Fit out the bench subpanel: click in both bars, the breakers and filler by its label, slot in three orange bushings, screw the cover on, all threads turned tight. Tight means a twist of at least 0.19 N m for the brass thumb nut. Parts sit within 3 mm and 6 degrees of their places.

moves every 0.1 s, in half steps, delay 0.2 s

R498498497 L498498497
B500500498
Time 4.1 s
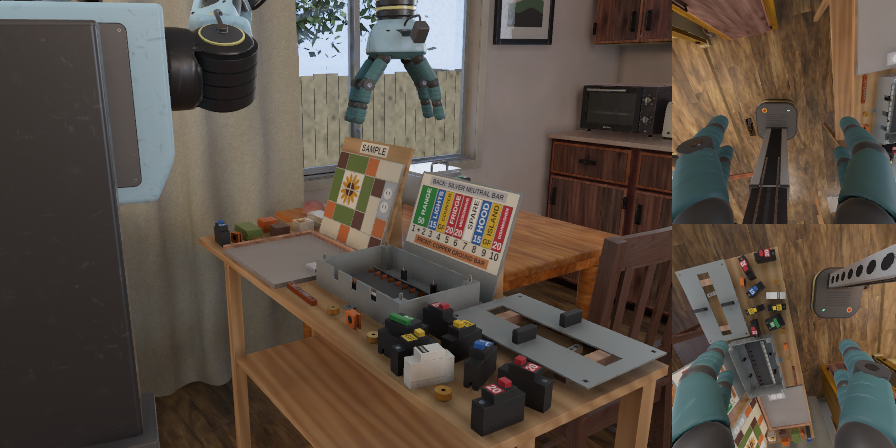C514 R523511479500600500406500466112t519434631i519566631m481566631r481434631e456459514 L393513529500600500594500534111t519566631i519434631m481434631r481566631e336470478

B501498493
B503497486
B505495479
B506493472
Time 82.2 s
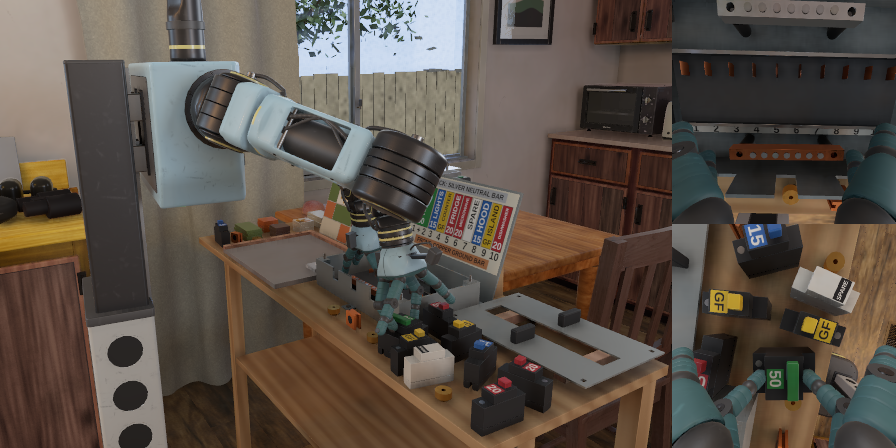C514 R532602489517597481426500433112t519408615i519592615m481527631r481473631e519526426 L519606550512599508553500415111t519592615i519408615m481420624r481577626e472529607

hold
R498474501 L495476503
R498446501 L490452510
R498402501500496500500 L469426532500500497500
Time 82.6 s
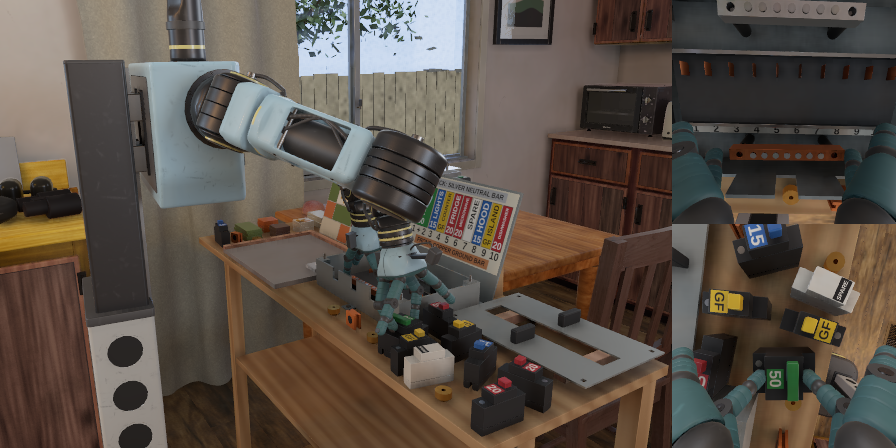C514 R532601489517597481426500433112t519408615i519592615m481527631r481473631e519526426 L519606550512599508553500415111t519592615i519408615m481424626r481576627e472528607

R495366503499486498500 L444414560502502496500
R492344516499456498500e502442489 L418428588504502492500
R487344537499420498500 L400452611506502491500
R479376577498388501500 L389476624507502493500
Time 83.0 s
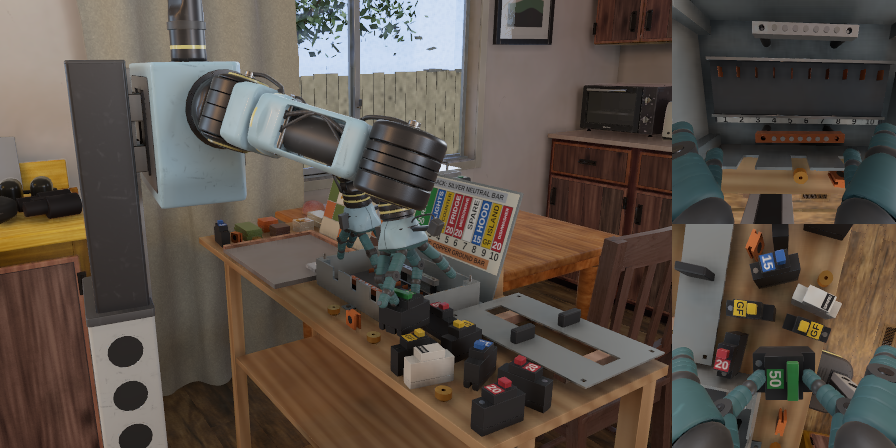C514 R532583489519597483431501427112t519408615i519592615m481527631r481473631e518520424 L512594557514599508553499415111t519592615i519408615m481424626r481575627e466522617

R473420613498368501500 L385490629507502493500
R468464644498360501500 L392496631507504493500e345472586
R467496656500356500500 L402498634507504493500
R464514663502356499500 L412498642507504493500
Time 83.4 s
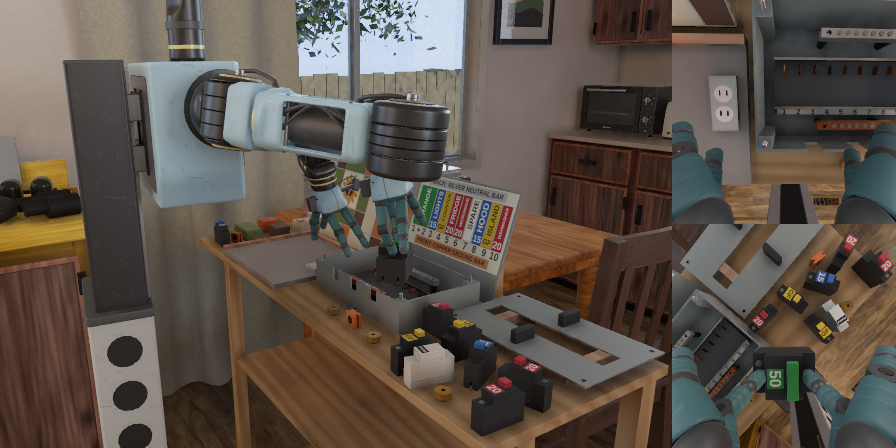C514 R529568505525597497490500400112t519408615i519592615m481527631r481473631e524515431 L495591578520597511551499414111t519592615i519408615m481424626r481575627e445517634

R464522663502354499500 L419496649507502493500
R465524665503354500500e530514611 L417496663507502493500
R465526665503354500500e523508619 L411496672506502491500
R467526666503354500500 L389498671507502490500
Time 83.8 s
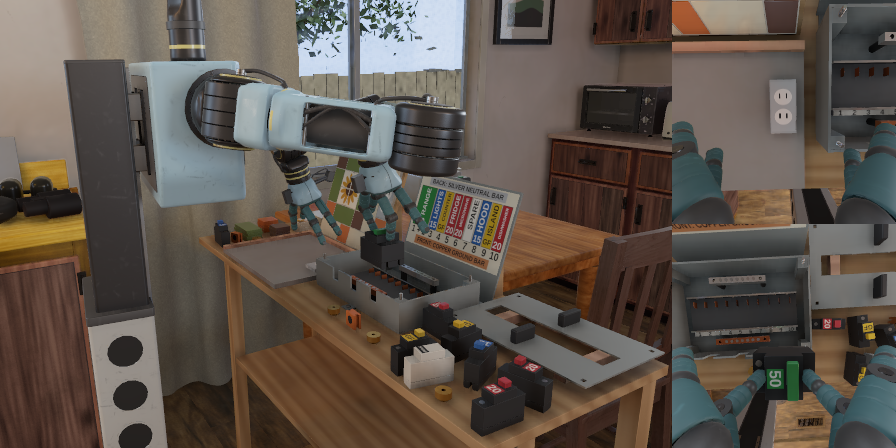C514 R524571531520597515565499424112t519408615i519592615m481527631r481473631e531518448 L483591601525596513549499413111t519592615i519408615m481424626r481575627e414514641

R467526666504356499500 L366498663507502490500
R469528667506356501500 L344496639509502491500e288480372
R469534663506360501500 L335496616509502491500e321470353
R473556647506382501500 L337496595509502491500e358462353
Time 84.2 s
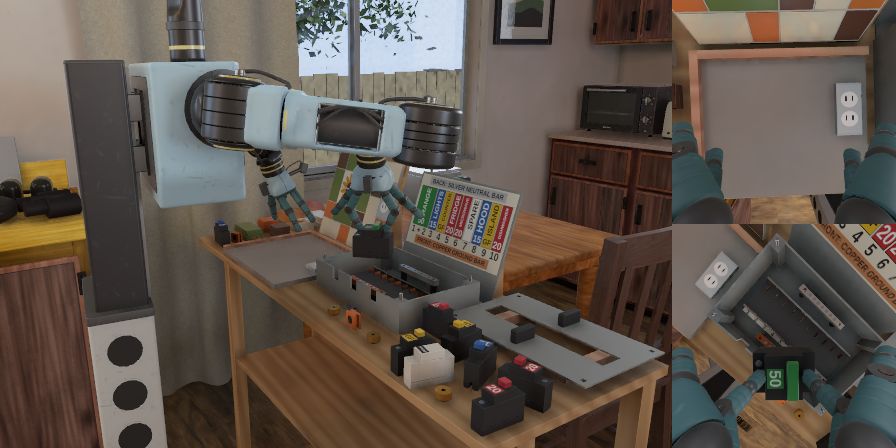C514 R519575555504597524599500483112t519408615i519592615m481527631r481473631e533519464 L467591625530594514548498412111t519592615i519408615m481424626r481575627e385512634

R475576623504410499500 L347496585509502491500e399456368
R483580583504444499500 L360496586509502491500e436456396
R491570546 L370496590509502491500e459460421
R497544517 L381500598509502491500e474476447
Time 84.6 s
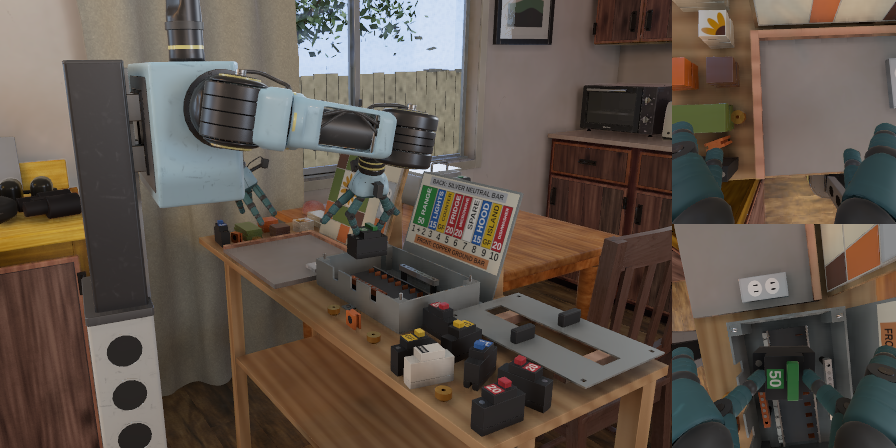C514 R514585579487597522588501548112t519408615i519592615m481527631r481473631e526524491 L440590643536592517546499411111t519592615i519408615m481424626r481575627e357505607

R501524504 L391504598507502493500e485496469
L417512579e496514491
R499502498500500500500 L445518554505500497500
L471516528
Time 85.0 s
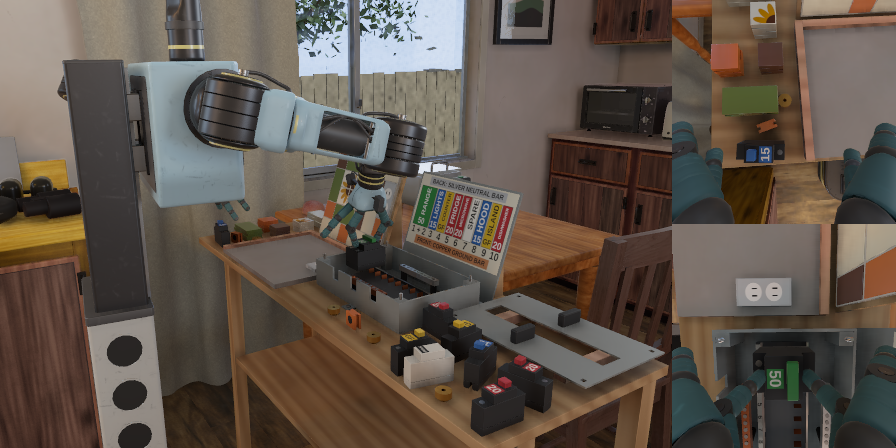C514 R514591582486597522585500552112t519408615i519592615m481527631r481473631e525527494 L424591656540590519545499411111t519592615i519408615m481424627r481575627e354503601

L487508512503500500500
hold
hold
hold
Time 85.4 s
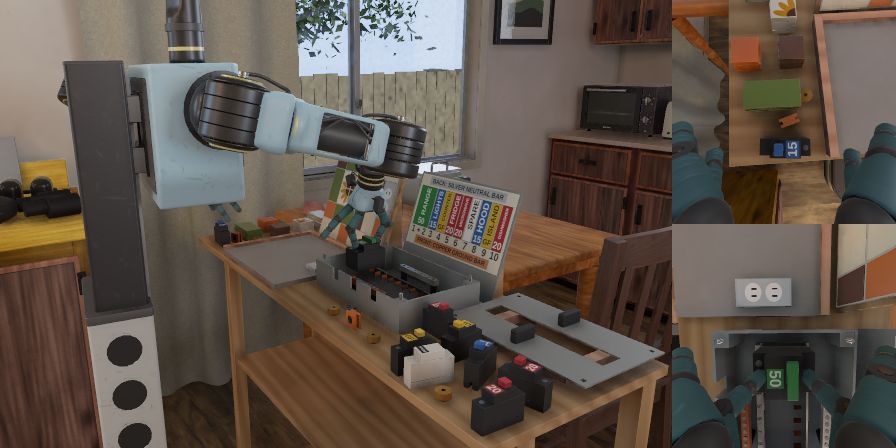C514 R514591582486596522585500552112t519408615i519592615m481527631r481473631e524528494 L419593662541589521545500411111t519592615i519408615m481424627r481575627e353505600

hold
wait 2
R501496494 L501498494
hold
hold
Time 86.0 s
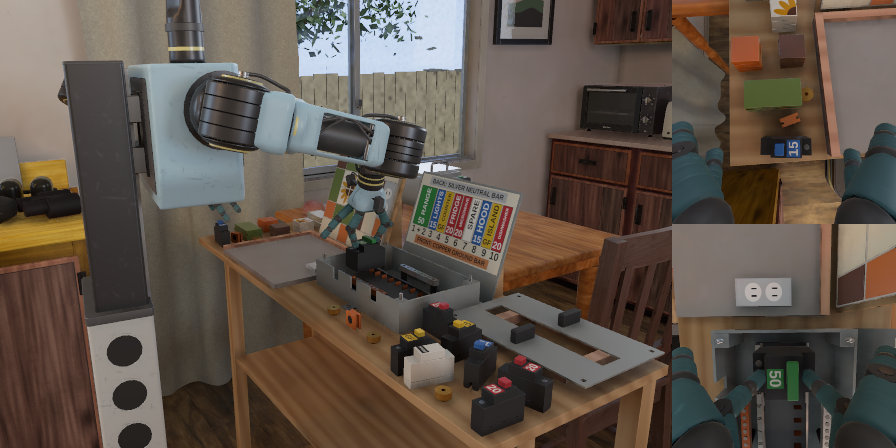C514 R514591582486597522585500552112t519408615i519592615m481527631r481473631e525528494 L419593662540589521545500411111t519592615i519408615m481424627r481575627e353505600

L499498496
hold
hold
Lm500511505r500492503
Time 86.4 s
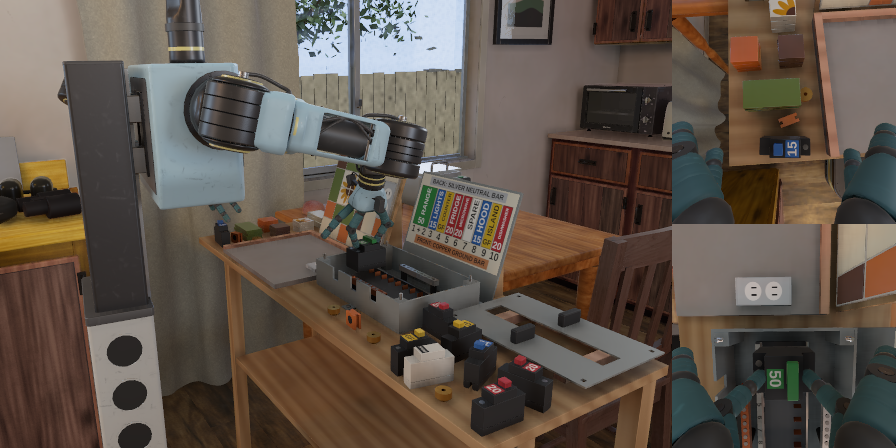C514 R514591582486597522585500552112t519408615i519592615m481527631r481473631e525527493 L419593661540589521545500411111t519592615i519408615m481424627r481575627e353505600

Lm500508503r500494502
Lm500507503r500494502
Lm500505501r500494502
Lm500505501r500494502
Lm500505501r500494501
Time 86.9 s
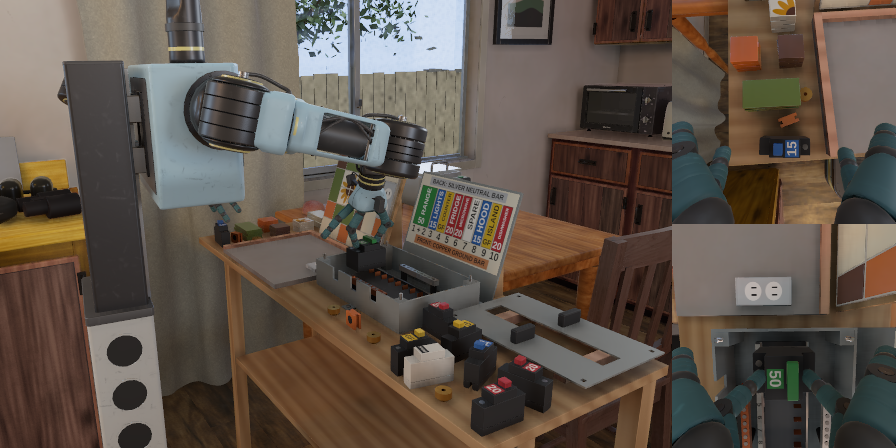C514 R514591582486597522585500552112t519408615i519592615m481527631r481473631e525527493 L419593661540589521545500411111t519592615i519408615m481432630r481569629e353505600

Lm500506501r500495501
Lm500506500r500495500
Lm500506500r500494500
Lm500506500r500494500
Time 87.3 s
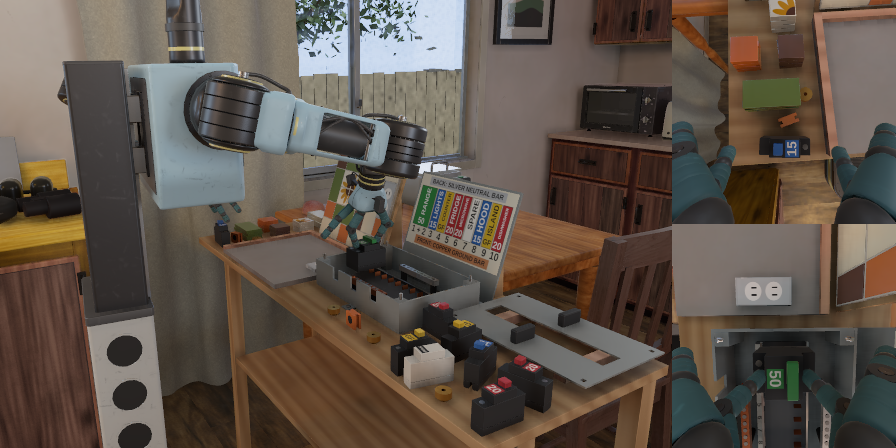C514 R514591582486597522585500552112t519408615i519592615m481527631r481473631e525527493 L419593661540589521545500411111t519592615i519408615m481438631r481562631e353505600

Lm500507500r500493500
Lr500494500
hold
hold
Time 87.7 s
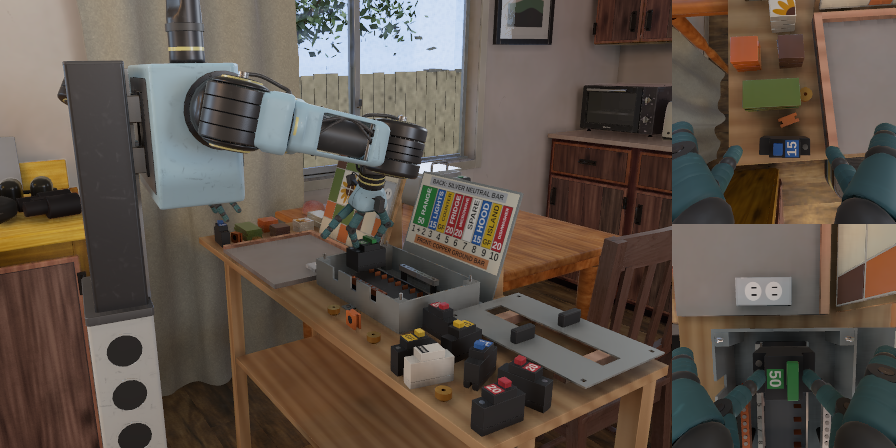C514 R514591582486597522585500552112t519408615i519592615m481527631r481473631e525527493 L419593661540589521545500411111t519592615i519408615m481446631r481555631e353505600

R500502500493500505500 L500512497
R502506503490500510500 L502528496499502498500
R504514502490500510500 L502552496
R501520502 L500568497
R502520499 L499568496
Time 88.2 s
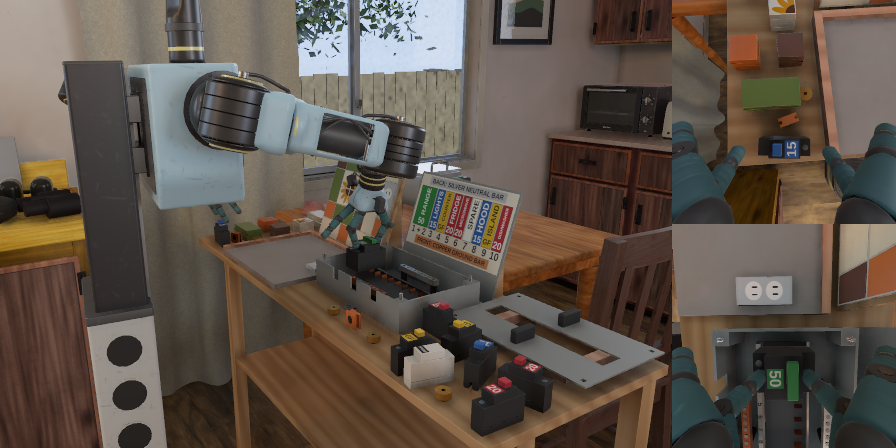C514 R514592582483597519585505552112t519408615i519592615m481527631r481473631e523528496 L419596661541589520545500411111t519592615i519408615m481448631r481552631e354506602

R500518497 L499556496e511522526
R504510499 L498534497e506516515
R506504501 L498516497e503510508
R502504499504500492500 Le501506502
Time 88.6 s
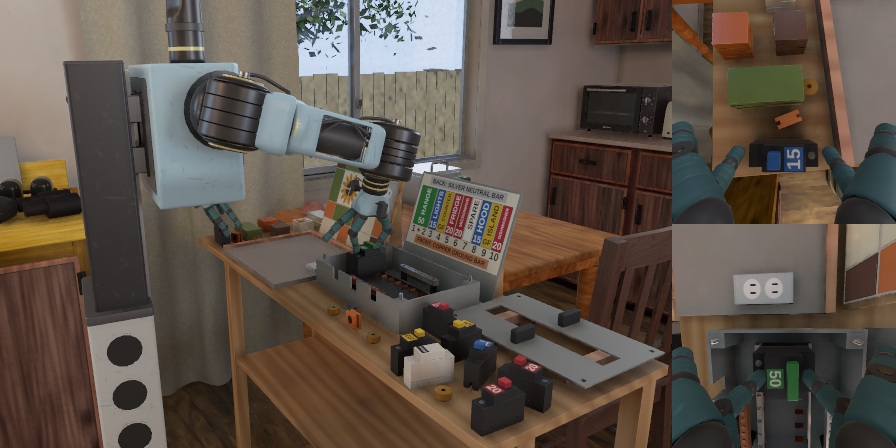C514 R515595583481597517585507552112t519408615i519592615m481527631r481473631e522529497 L419606661541589520545499410111t519592615i519408615m481448631r481552631e356508606

R494506495508500487500
R491514491508500487500
R491518491
R495524493
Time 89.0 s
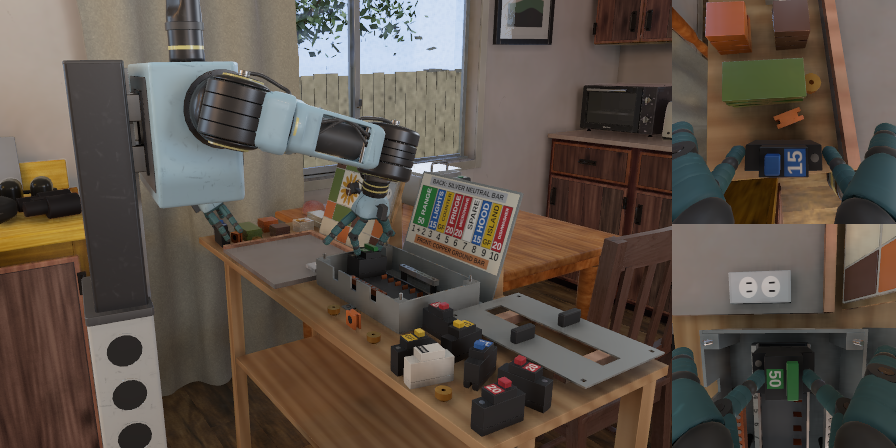C514 R515597583484597519585504552112t519408615i519592615m481527631r481473631e522529497 L419608661541589520544499410111t519592615i519408615m481448631r481552631e356510607

R497528495502500499500
R498528497
R498526497
R499516498
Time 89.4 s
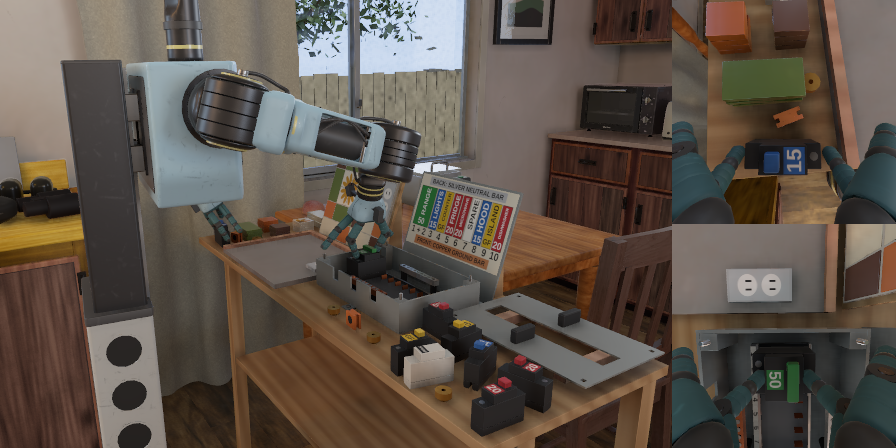C514 R514598582488597521585499552112t519408615i519592615m481527631r481473630e523530495 L419608661541589520545499410111t519592615i519408615m481448631r481552631e356510607

R500506497
R500498497
R500494497
R499492498
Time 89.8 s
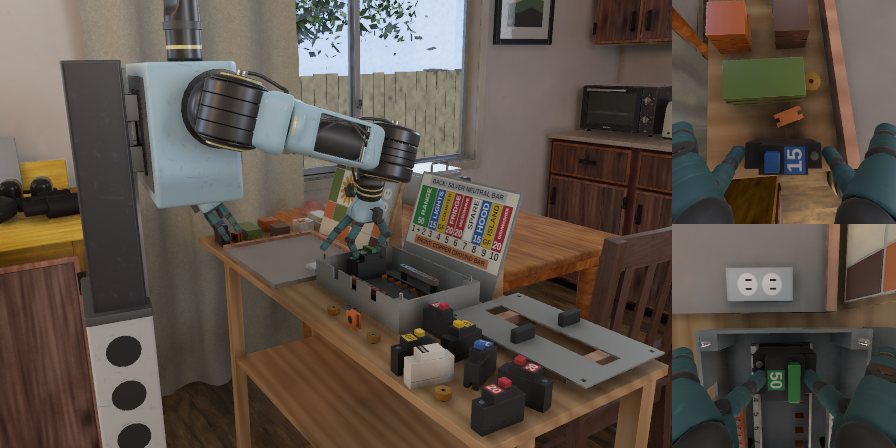C514 R514598582489597521585499552112t519408615i519592615m481528631r481474630e523530496 L419608661541589520545499410111t519592615i519408615m481448631r481552631e356510607

hold
hold
hold
hold
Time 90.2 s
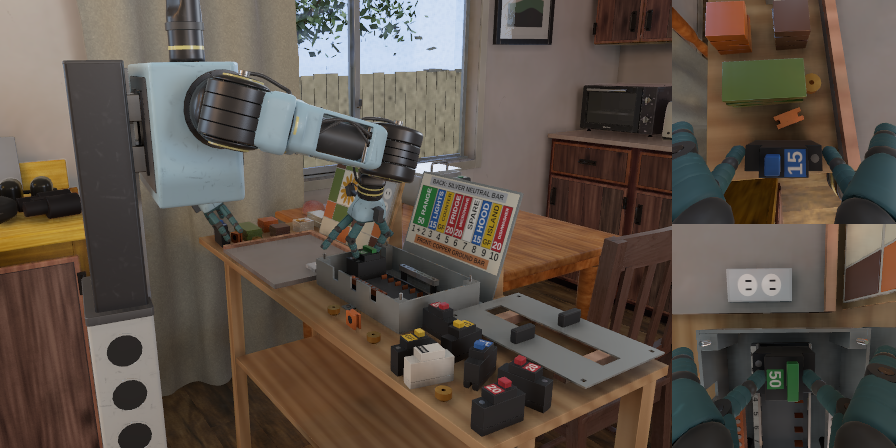C514 R514598582488597521586500552112t519408615i519592615m481527631r481473631e523529495 L419608661541589520545499410111t519592615i519408615m481448631r481552631e356510607

hold
Rm500509500r500491500
Rm500515500r500486500
Rm500515499r500485499
R499500496m500509500r500491500
R500502497m500498500r500501500
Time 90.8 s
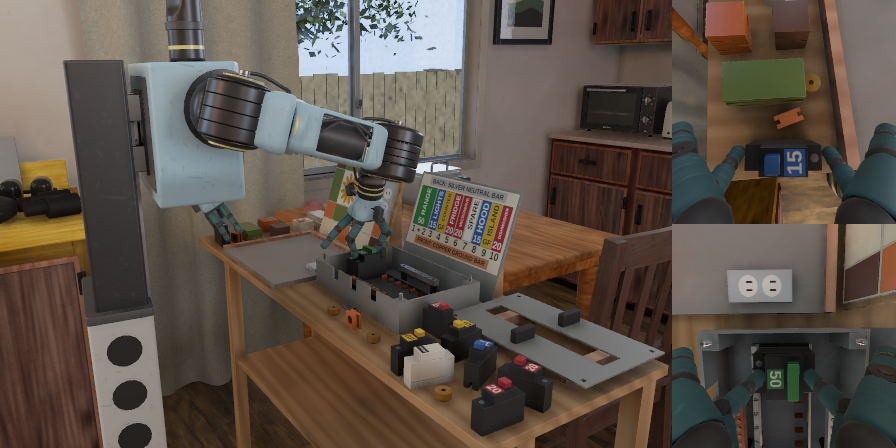C514 R514597582487597521585500552112t519408615i519592615m481535631r481465631e523529495 L419608661541589520545499410111t519592615i519408615m481448631r481552631e356510607

Rm500494500r500505500
Rr500506500
hold
Rm500498500
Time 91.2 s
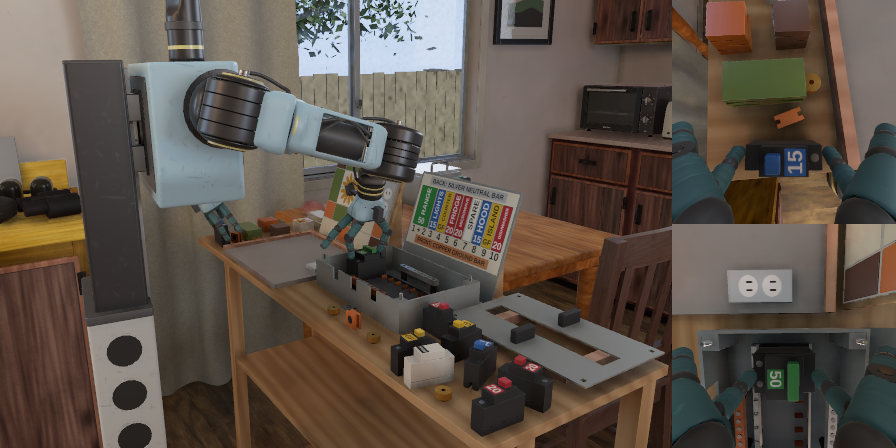C514 R514597582488597521585500552112t519408615i519592615m481538631r481462631e523529495 L419608661541589520545499410111t519592615i519408615m481448631r481552631e356510607

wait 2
Lm500515501r500485501
Lm500520501r500480501
Lm500520501r500480501
Lm500506499r500481499
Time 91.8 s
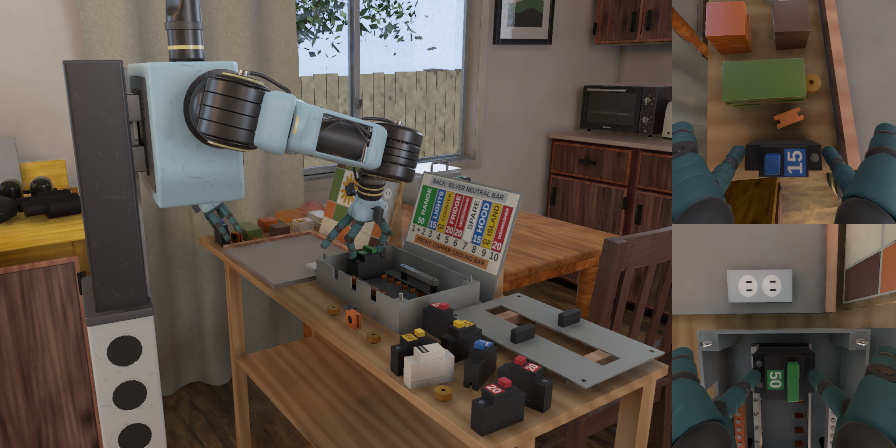C514 R514597582488597521585500552112t519408615i519592615m481534631r481466631e523529495 L419608661541589520545499410111t519592615i519408615m481453632r481546632e356510607

Lm500519499r500481499
Lm500520499
Lm500523499r500485499
Lm500522499r500484499
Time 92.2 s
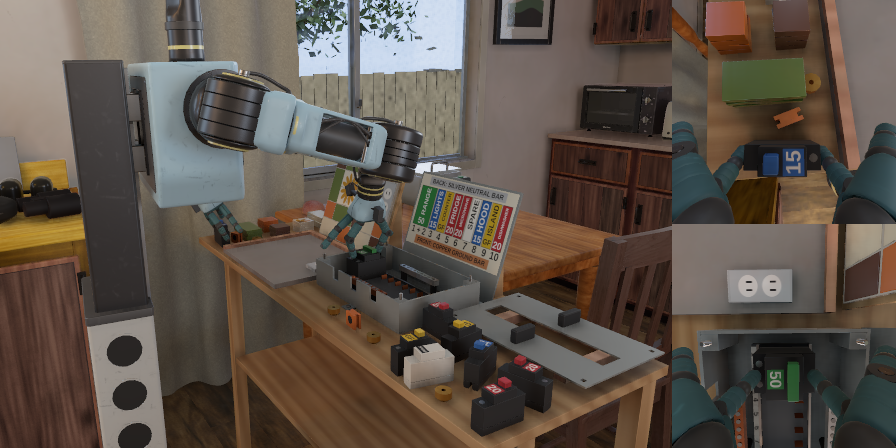C514 R514597582488597521585500552112t519408615i519592615m481534631r481466631e523529495 L419608661541589520545499410111t519592615i519408615m481453632r481542632e356510607

hold
Lm500520499
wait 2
R500478490 L499478498
R504456478 L499452498
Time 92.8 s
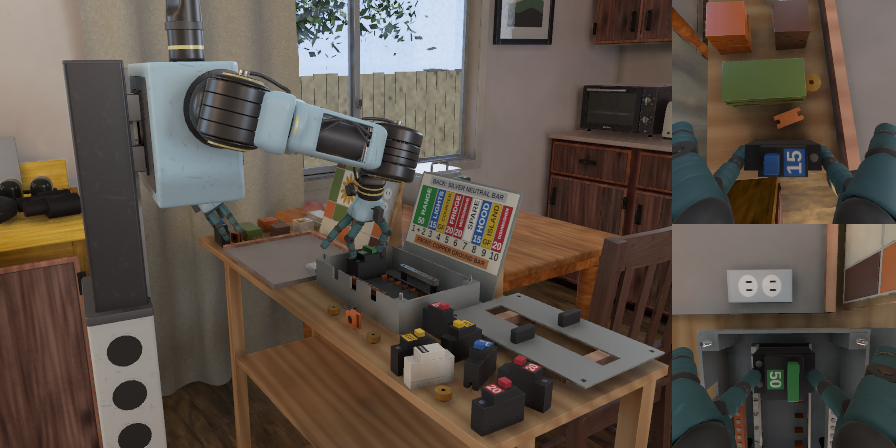C514 R514597582488597521585500552112t519408615i519592615m481534631r481466631e523529495 L419608661541589520545499410111t519592615i519408615m481455632r481543632e356510607

R515436442496500498500 L500410497
R527432404494500495500 L499376496e478462449
R537442370491500494500 L501350494502502499500e476462439
R542456349489500495500 L505342489502506499500e480466441
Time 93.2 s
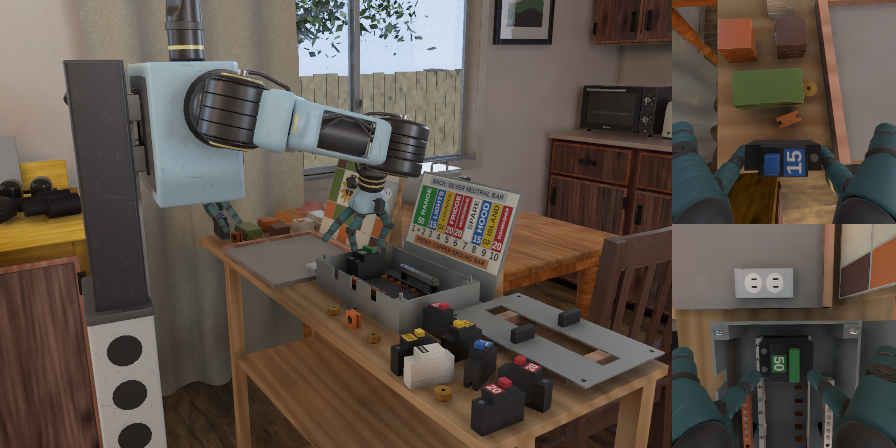C514 R515591578488597521586499552112t519408615i519592615m481534631r481466631e525527492 L419599661541589520545499411111t519592615i519408615m481455632r481543632e355507604

R544468338488500497500 L530358469502516499500e489468457
R546476334487500495500 L558388444500528500500e498476480
R546478334487500495500 L589428419500538500500e505486504
R548478333487500495500 L606460404500546500500e511494526
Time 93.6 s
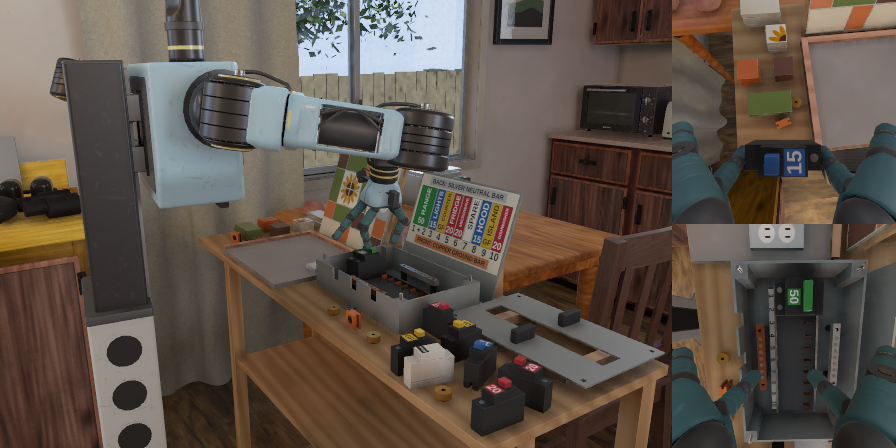C514 R523583551492598515586499552112t519408615i519592615m481534631r481466631e532520467 L423574658542589518539500408111t519592615i519408615m481455632r481543632e351500594

R547480331487500495500 L617480399500550500500e517500547
R547480331487500495500 L623490400500550500500e526506567
R544480331485500493500 L626492405500552500500
R543480334487500495500 L630492407499552498500
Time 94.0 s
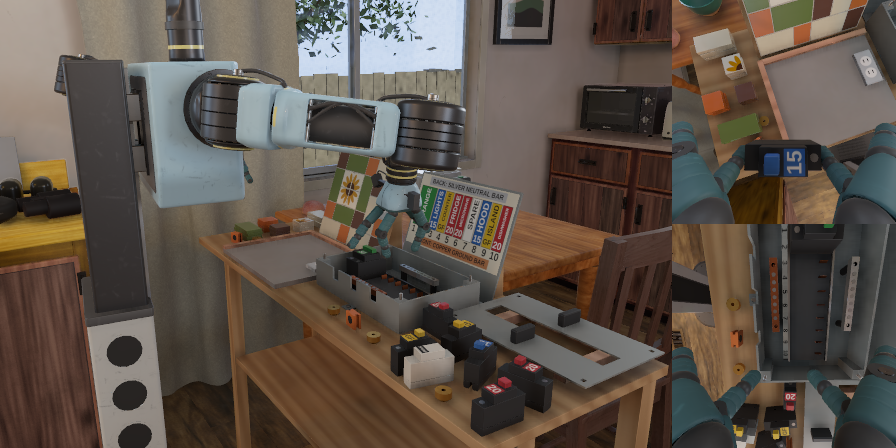C514 R531580525495599509586499552112t519408615i519592615m481534631r481466631e530516444 L441569643545589507514500401111t519592615i519408615m481455632r481543632e354499600

R542480339487500495500 L635492406499552498500
R542482352489500495500 L635492401499552498500
R531486382489500495500 L635492389499550498500
R521490416 L630492380499550498500
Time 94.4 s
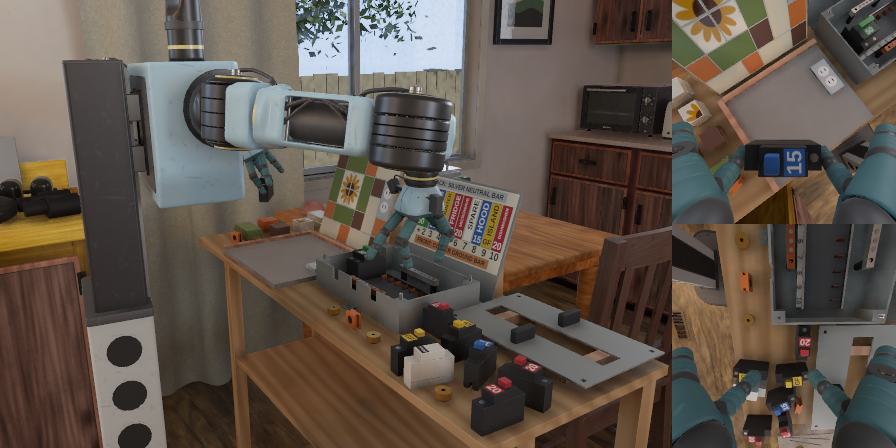C514 R537577503498600504586499552112t519408615i519592615m481534631r481466631e523513429 L459568630545589495489500401111t519592615i519408615m481455632r481543632e361501612

R511494450 L622492368499550498500
L614492364500552497500
L610492365500552497500
L609492368499552498500e676546554
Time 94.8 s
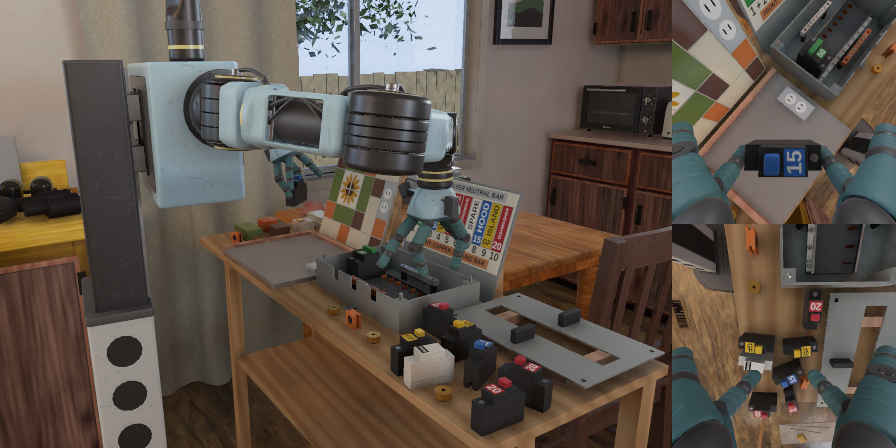C514 R541576489500600501586500552112t519408615i519592615m481534631r481466631e514512418 L482567608541589482459500409111t519592615i519408615m481455632r481543632e386508634

L611492374499550498500e688536533
L616492380499550498500e689530513
L618492383502550499500
L619494385500550497500
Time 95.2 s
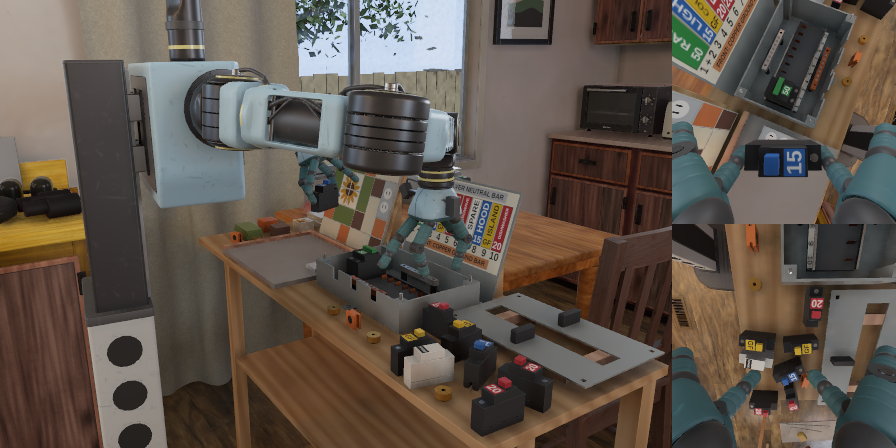C514 R541576489500600500586500552112t519408615i519592615m481534631r481466631e514512418 L498567590535589472438499422111t519592615i519408615m481455632r481543632e407513641

L616512390499544498500
L604538401499538498500
L572582429499526498500
L540620459
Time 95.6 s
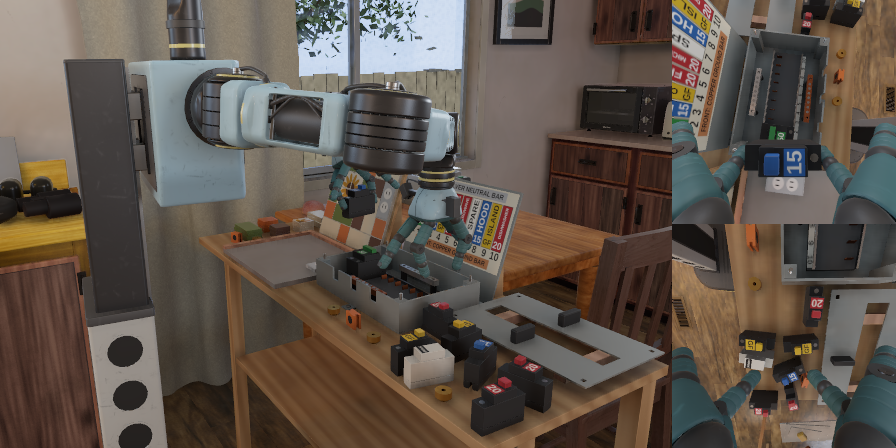C514 R541576489500600500586500552112t519408615i519592615m481534631r481466631e514512418 L516567572526589464420499441111t519592615i519408615m481455632r481543632e436518638

L516640484500506497500
L502640499e510552480
L497610502
L496576505
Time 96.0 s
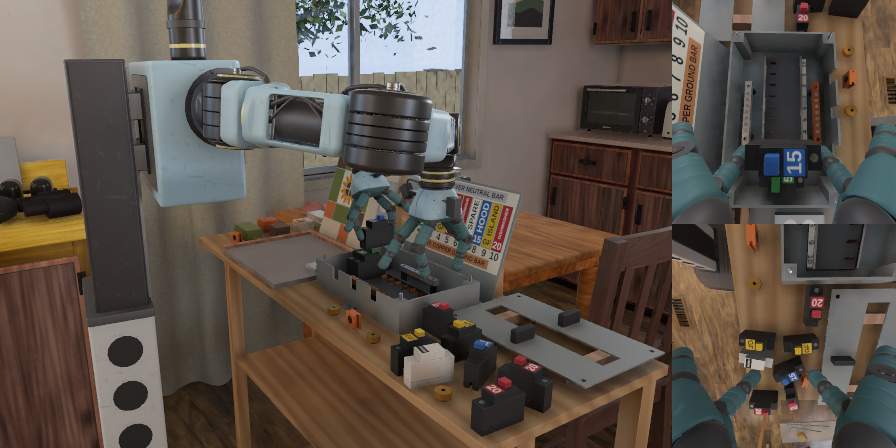C514 R541576489500600500586500552112t519408615i519592615m481534631r481466631e514512418 L524588565523589461414499448111t519592615i519408615m481455632r481543632e449528630

L498542504
hold
hold
hold
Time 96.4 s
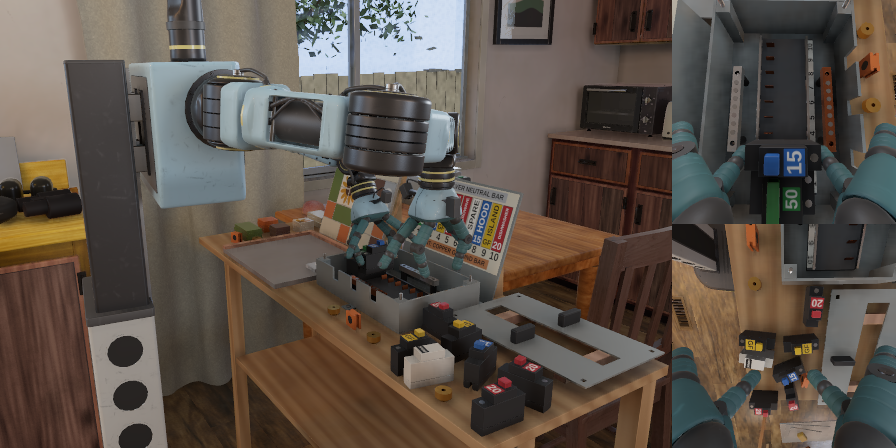C514 R541576489500600500586500552112t519408615i519592615m481534631r481466631e514512418 L524597565523589461414500448111t519592615i519408615m481455632r481543632e449531629

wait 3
R497500502 L497498502
hold
L497498502
R497498502
hold
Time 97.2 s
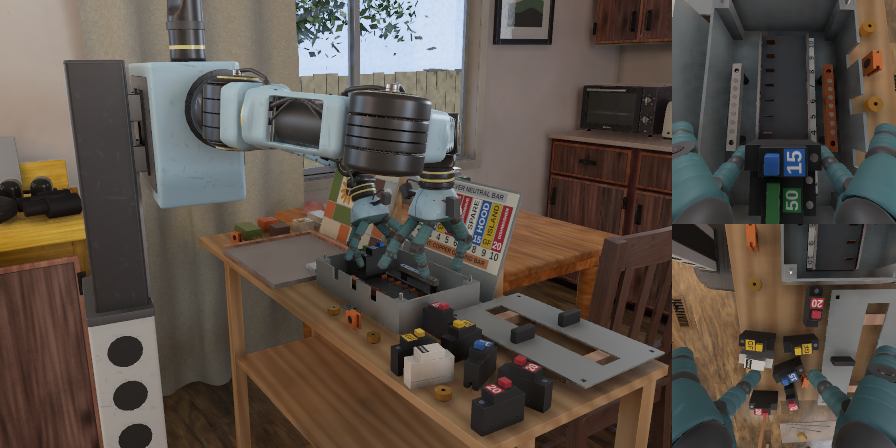C514 R541576489500600500586500552112t519408615i519592615m481534631r481466631e514512418 L524598565524589461415500448111t519592615i519408615m481455632r481543632e449531629

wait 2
L496504505496500508500
L497508510490500514500
L497516510490500514500
L497522507
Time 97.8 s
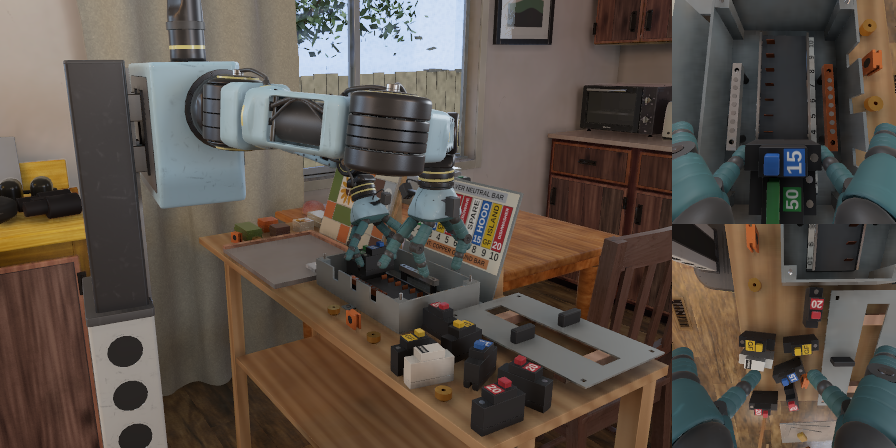C514 R541576489500600500586500552112t519408615i519592615m481534631r481466631e515512418 L523598566523589461415499448111t519592615i519408615m481455632r481543632e449531629

L497522502
L498520501
L501512502
L506506505502500499500
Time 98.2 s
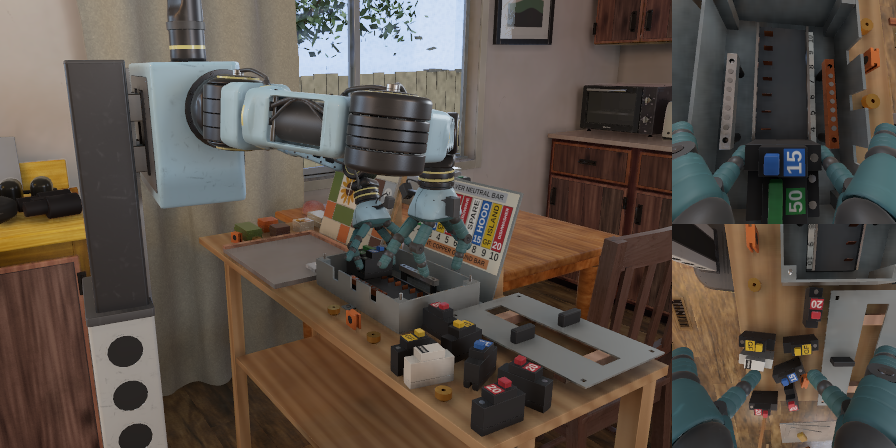C514 R541576489500600500586500552112t519408615i519592615m481534631r481466631e515512418 L523601567517589457415492448111t519592615i519408615m481455632r481543632e450533628

L502506503506500491500
L497508500510500486500
L493514497508500487500
L492520499
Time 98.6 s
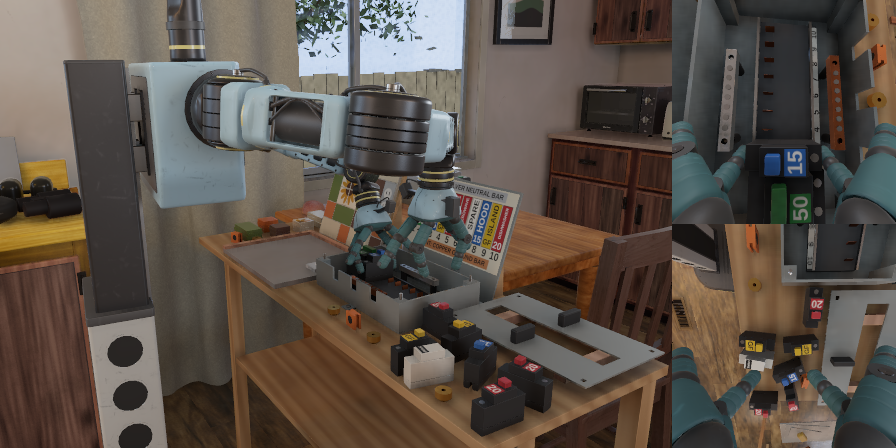C514 R541576489500600500586500552112t519408615i519592615m481534631r481466631e515512418 L524603567519589458415494448111t519592615i519408615m481457632r481545632e450533627

L492526499
L492532499
L494530499
L494520499
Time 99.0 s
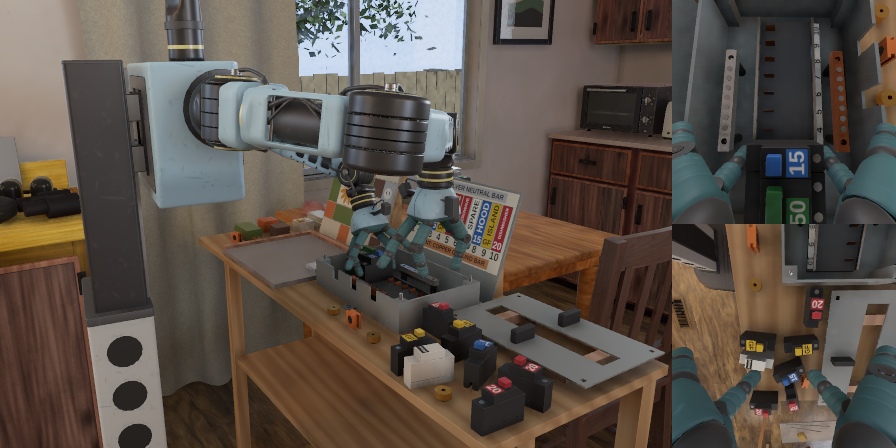C514 R541576489500600500586500552112t519408615i519592615m481534631r481466631e515512418 L523604567523589461415500448111t519592615i519408615m481457632r481545632e449534628

L494506499500500500500
L494496499t500499500
L496492501t500497502
L496490501t500499500
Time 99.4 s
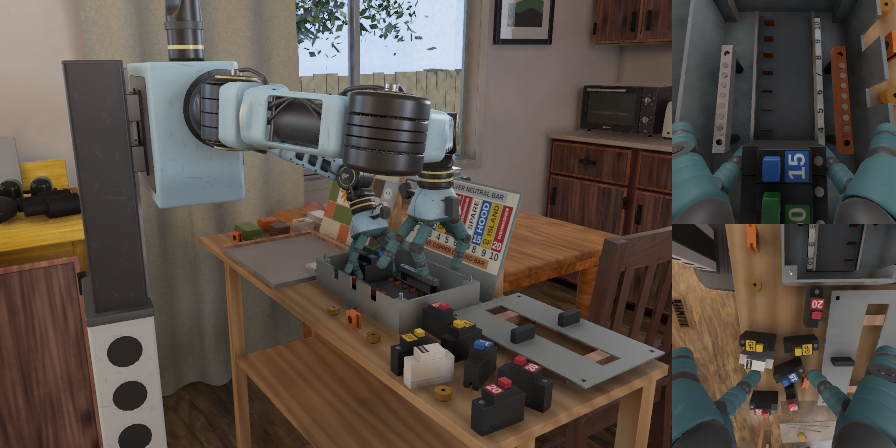C514 R541576489500600500586500552112t519408615i519592615m481534631r481466631e515512418 L523606567523589461414500448111t519592615i519408615m481456632r481544632e449534628

hold
Lt500502499
L497496500
hold
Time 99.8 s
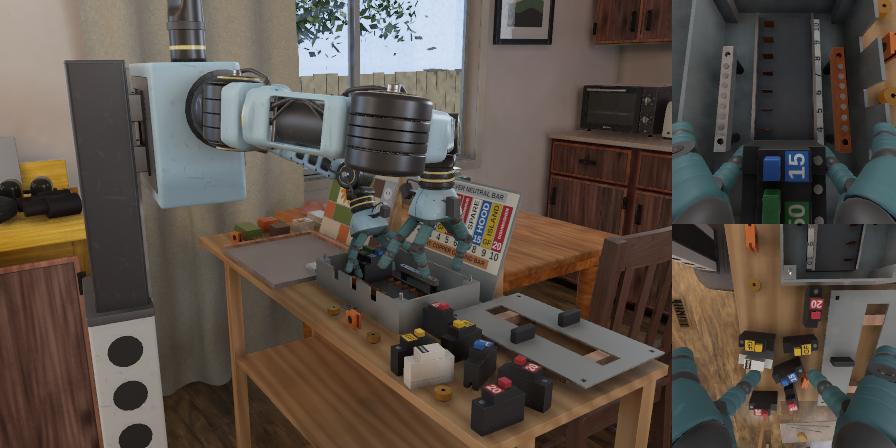C514 R541576489500600500586500552112t519408615i519592615m481534631r481466631e515512418 L523605567523589461414500448111t519590616i519408615m481456632r481545632e448534628

hold
Lm500489500r500509500
Lm500487499r500512499
Lm500484497r500513498
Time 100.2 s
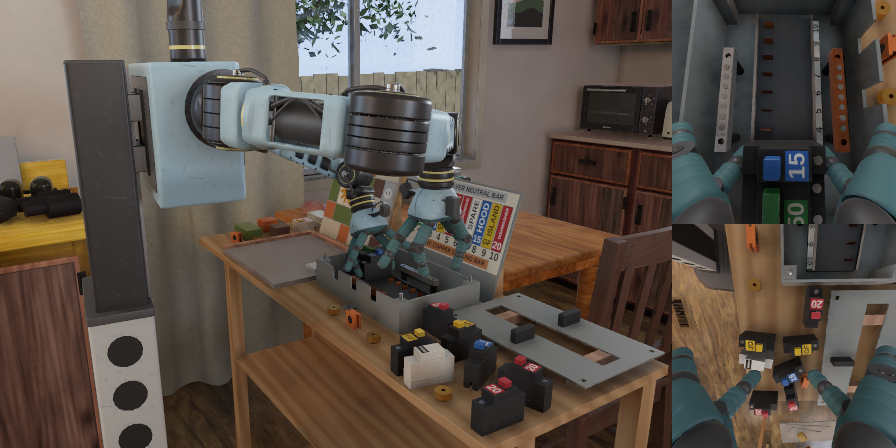C514 R541576489500600500586500552112t519408615i519592615m481534631r481466631e515512418 L523605567523589461414500448111t519592615i519408615m481455632r481545632e448534628

Lm500492498r500507499
Lm500501500r500499500
Lm500505501r500496500
Lm500506501r500493500
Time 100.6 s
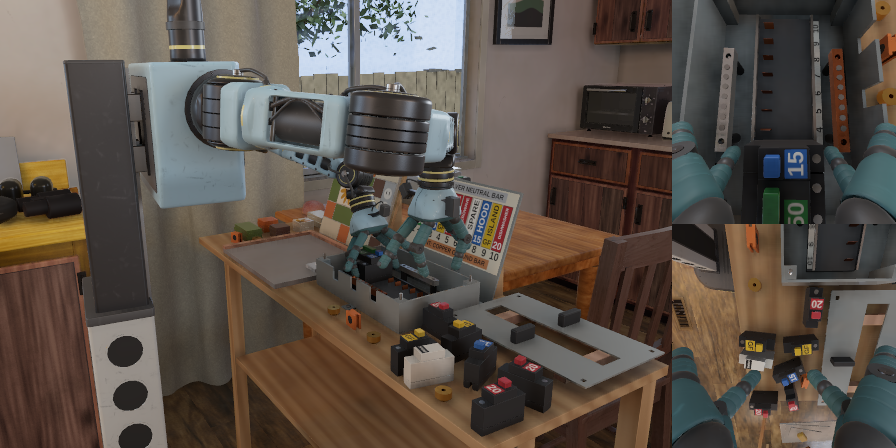C514 R541576489500600500586500552112t519408615i519592615m481534631r481466631e515512418 L523605567523589461414500448111t519592615i519408615m481443630r481554631e448534628

Lr500497500
Lm500502500
Lr500502500
hold
hold
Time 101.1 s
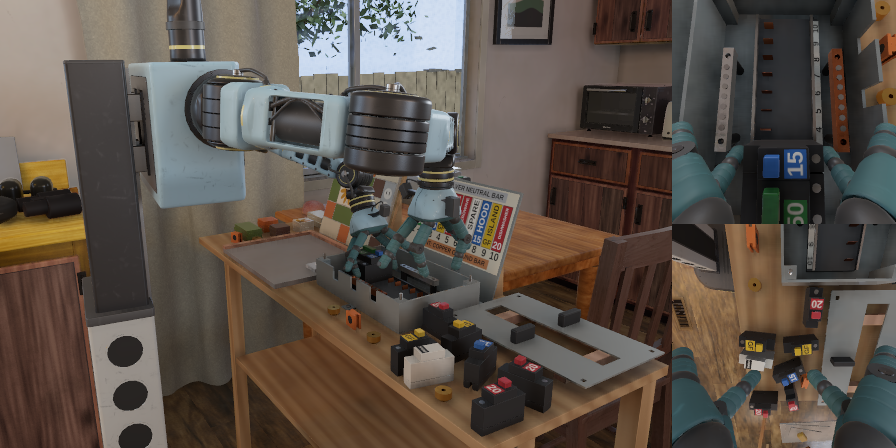C514 R541576489500600500586500552112t519408615i519592615m481534631r481466631e515512418 L523605567523589461414500448111t519592615i519408615m481449631r481551631e448534628

L497484500
L497466500
L497444500
L496430498500498500500
L489428491500490500500
L478434479500482500500
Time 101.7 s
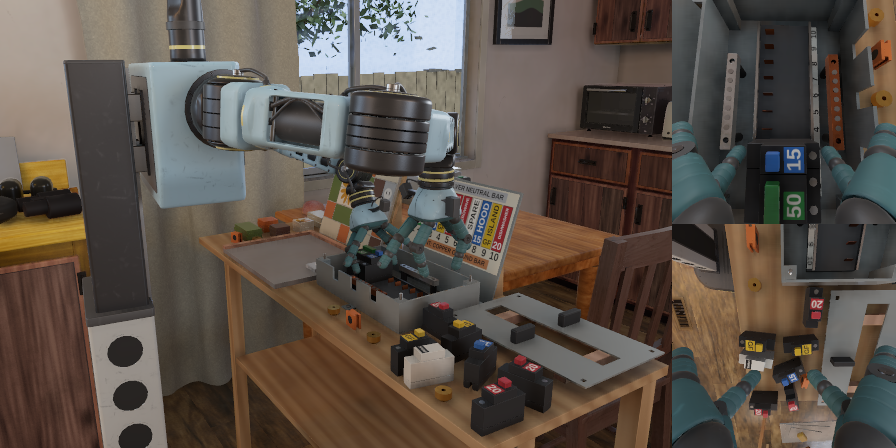C514 R541576489500600500586500552112t519408615i519592615m481534631r481466631e515512418 L523599567523589461415500448111t519592615i519408615m481449631r481551631e448531629

L462456464500476500500
L449476453500472500500
L442494446498472501500
L446504448498472501500
